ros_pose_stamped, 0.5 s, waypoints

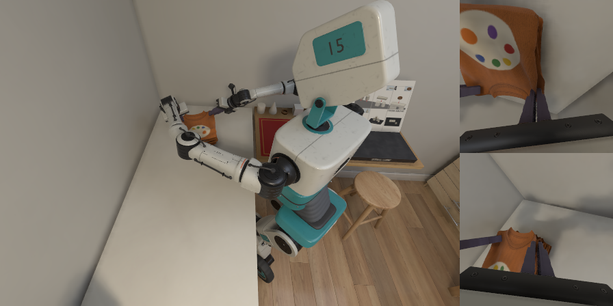R 667 12 873, 66 33 -67, -16 -81 -56, 6. L 736 178 871, 41 -35 -84, 32 92 -23, 4. Base. Camera -134 578 1675, 48 -43 -77, -65 -76 1
right_pose: {position: {x: 0.6671, y: 0.0116, z: 0.8728}, orientation: {x: -0.897, y: 0.179, z: -0.320, w: 0.246}}
right_gripper: {position: 0.0062}
left_pose: {position: {x: 0.7359, y: 0.1779, z: 0.8715}, orientation: {x: 0.128, y: 0.951, z: -0.154, w: 0.237}}
left_gripper: {position: 0.0041}
base: {forward: 0.0000, left: 0.0000, turn_left: 0.000}

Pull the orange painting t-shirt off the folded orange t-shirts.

right_pose: {position: {x: 0.6555, y: 0.0181, z: 0.9098}, orientation: {x: -0.912, y: 0.084, z: -0.343, w: 0.206}}
right_gripper: {position: 0.0067}
left_pose: {position: {x: 0.7238, y: 0.1829, z: 0.9085}, orientation: {x: 0.229, y: 0.935, z: -0.126, w: 0.238}}
left_gripper: {position: 0.0000}
base: {forward: 0.0002, left: 0.0001, turn_left: -0.001}
